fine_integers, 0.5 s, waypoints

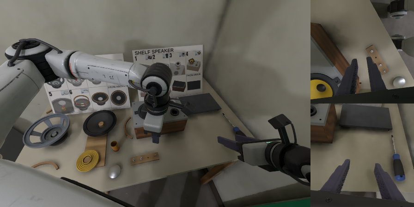R 444 -175 113, 58 26 -77, 41 -91 0, 60. L 366 92 117, 0 0 -100, -100 -10 0, 22. Base. Head 18 46. Camera 147 25 535, 66 22 -72, 31 -95 0
44396,-17480,11336,-27637,-5854,-10011,6026,36609,9176,11654,23238,-21085,-4,2246,0,0,0,3182,8008

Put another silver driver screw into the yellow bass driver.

44405,-17485,11333,-27637,-5853,-10015,6026,33430,8706,5083,27114,-15869,-20,2299,0,-6,-2,3166,8005
